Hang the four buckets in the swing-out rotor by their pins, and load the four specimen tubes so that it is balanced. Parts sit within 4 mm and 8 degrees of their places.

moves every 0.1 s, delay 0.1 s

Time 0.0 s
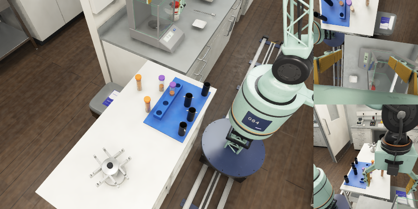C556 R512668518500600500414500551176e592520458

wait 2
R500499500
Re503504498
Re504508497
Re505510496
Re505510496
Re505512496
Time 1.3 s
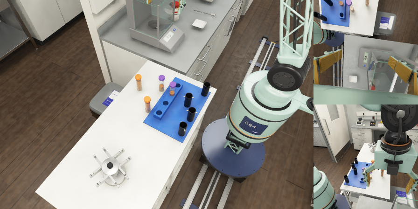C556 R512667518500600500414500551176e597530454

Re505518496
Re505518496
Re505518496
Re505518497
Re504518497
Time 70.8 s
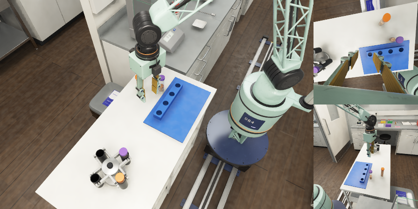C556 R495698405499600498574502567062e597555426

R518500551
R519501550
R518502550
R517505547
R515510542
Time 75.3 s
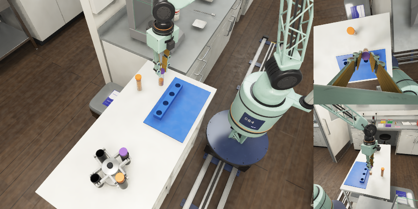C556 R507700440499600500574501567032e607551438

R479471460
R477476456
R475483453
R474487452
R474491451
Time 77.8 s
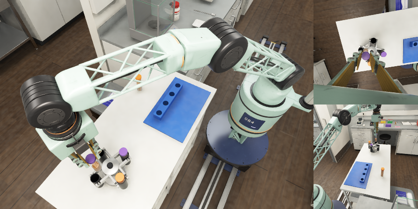C556 R444680315500600501574499567032e545610372

R494508491
hold
R499503499
hold
hold
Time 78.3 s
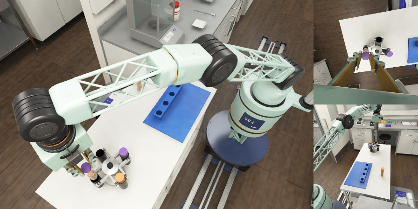C556 R441683310500600500574500567032e542617369

R500504500
R500508500
R500512500
R500512500
R499514500
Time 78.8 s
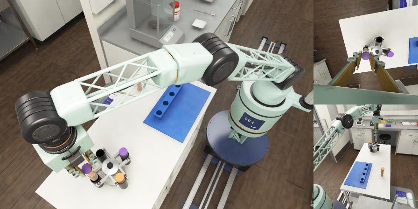C556 R441686310500600500574500567032e542616369

R500517500
R500524499
R500529500
R500529500
R500524500
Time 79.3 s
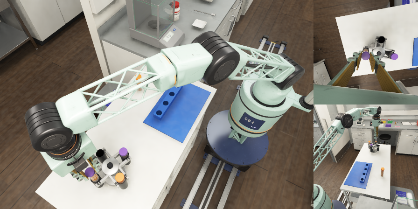C556 R441697310500600501574499567032e543615369

R500517500
R500514500
R500509500
R500505500
R500502500
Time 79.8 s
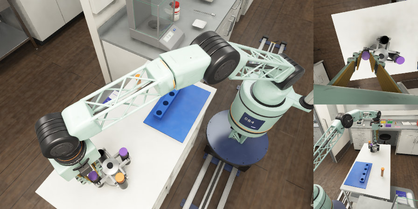C556 R441707310500600500574500567032e543615369

hold
R500500500
hold
R500500500500500500516
hold
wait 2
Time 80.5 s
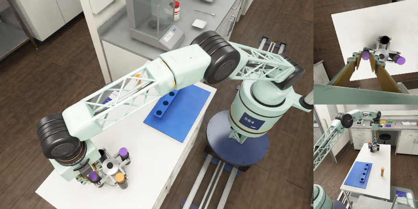C556 R441707310500600500574500567039e543615369

hold
hold
R500495500
R500490500500500500514
R501483502
R501481505
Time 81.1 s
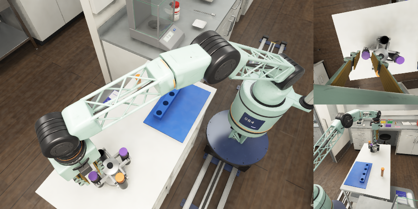C556 R441705310500600500574500567048e543615369

R504485516
R508492528
R511497540
R513498547
R514499551
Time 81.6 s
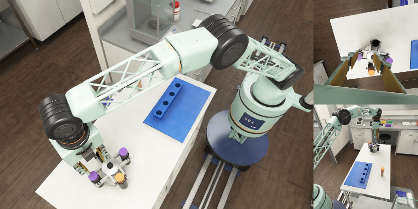C556 R445699324500600500574500567062e550599381

R515498552
R515498551
R514498551
R514499552
R514499552
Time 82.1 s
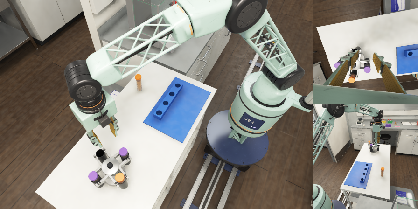C556 R452699349499600499574501567062e558586394

R515499552
R514499552
R514500552
R514500552
R514499551
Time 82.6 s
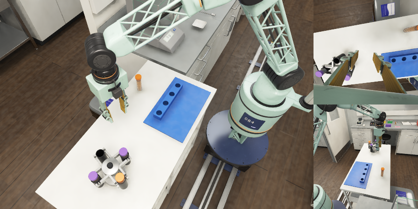C556 R459699377499600499574502567062e567574410

R514499551
R514499552
R514499552
R514499552
R514500552
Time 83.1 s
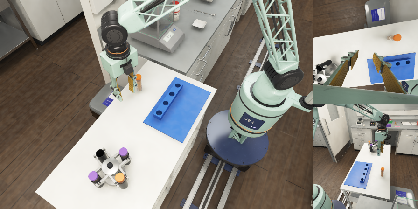C556 R467699405499600499574502567062e574567423

R514500552
R514501551
R513504548
R511508543
R509512533
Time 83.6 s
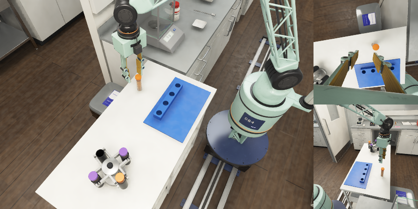C556 R474700432499600498574502567062e581563436

R506514523
R503514512
R501511505
hold
hold
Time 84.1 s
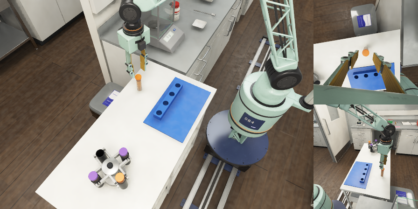C556 R477706444500600499574501567062e580563440

hold
hold
R500504500
R500508500
R500514500
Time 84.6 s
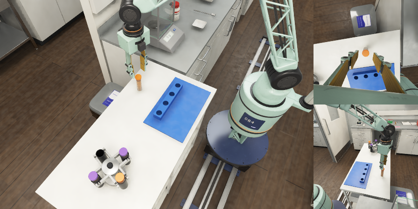C556 R477707444500600500574500567062e579563440

R500516500
R500517500
R500515500
R500511499
R500507500
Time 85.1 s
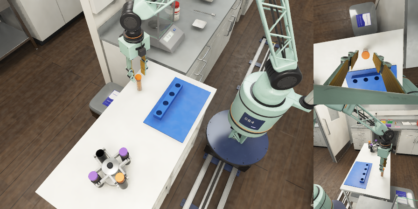C556 R477716444500600500574500567062e575566440

R500503500
hold
hold
R500500500500500500462
hold
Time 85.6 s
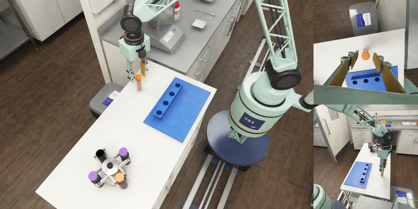C556 R477717443500600500574500567060e575566440

hold
hold
hold
hold
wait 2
R500495500
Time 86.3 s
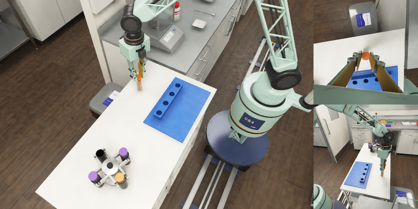C556 R477717443500600500574500567032e575566440

R500489500
R500480500
R499473499
R499464494
R496458487
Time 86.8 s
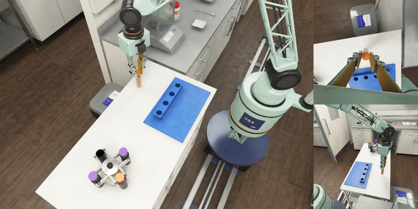C556 R477708443499600500574500567032e579564440

R492459476
R488464465
R485473456
R484479452
R482485450
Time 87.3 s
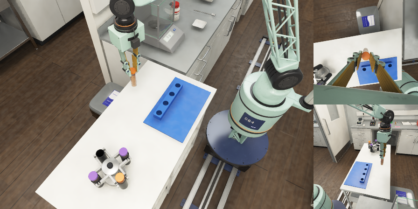C556 R471687424500600501574499567032e581562431

R482489448
R482493447
R483495447
R483497447
R482499447
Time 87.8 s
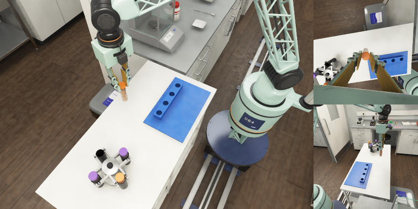C556 R463683398501600502574499567032e575567421

R482500447
R482501447
R482502447
R482502447
R483501447
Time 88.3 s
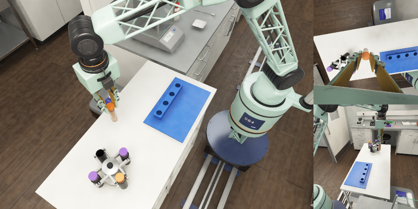C556 R453682367501600501574498567032e562579404

R483501448
R483502450
R484502453
R486502461
R489501470
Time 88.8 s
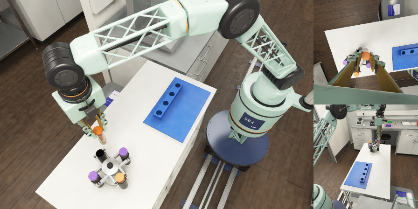C556 R445682344501600501574499567032e554591391

R493502480
R496501488
R498501494
hold
R500500500
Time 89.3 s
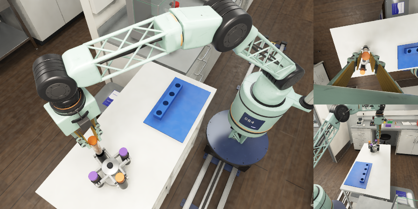C556 R442683336500600500574500567032e549598385

hold
R500500500
R500504500
R500508500
R500511500
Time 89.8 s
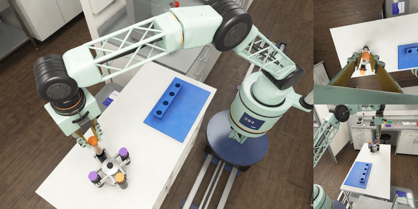C556 R442685336500600500574500567032e549598386

R500512500
R500514500
R500517500
R500523500
R500529500
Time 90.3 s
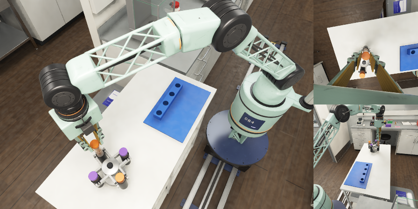C556 R442693336500600500574500567032e549598385

R500529500
R500524500
R500518500
R500514500
R500509500
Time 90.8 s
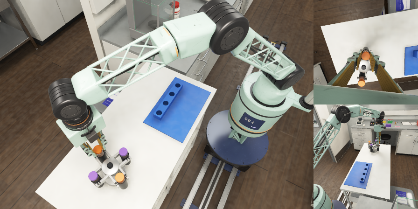C556 R442705336500600500574500567032e548600385

R500505500
R500503500
hold
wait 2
R500500500500500500516
hold
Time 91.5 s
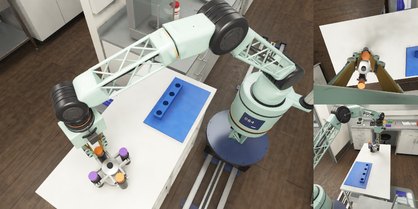C556 R442707336500600500574500567032e547600385

hold
hold
hold
hold
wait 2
R500494500
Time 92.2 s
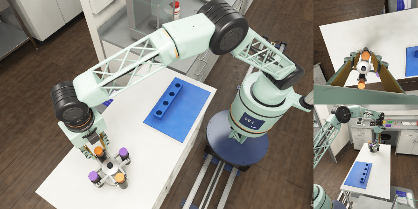C556 R442707336500600500574500567048e547600385

R500487500500500500504
R501476500
R500468500500500500517
R500458500
R500454500500500499529
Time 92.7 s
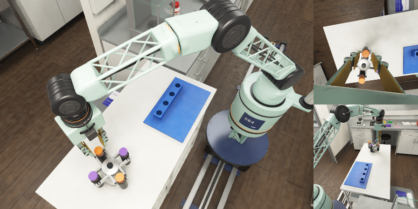C556 R442696336499600500574500567048e549597386

R500459500
R500468500500500499532
R500480500
R500488500
R499495500
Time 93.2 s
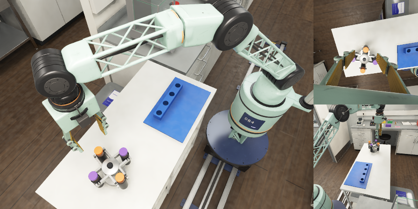C556 R443679336500600500574500567090e550597386

R500499500
hold
hold
hold
hold
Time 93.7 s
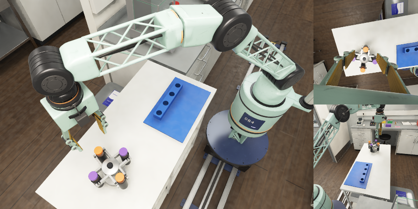C556 R442677336500600500574500567090e549598386

hold
hold
hold
hold
hold
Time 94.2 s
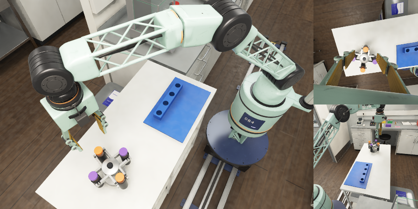C556 R442677336500600500574500567090e549598386

done
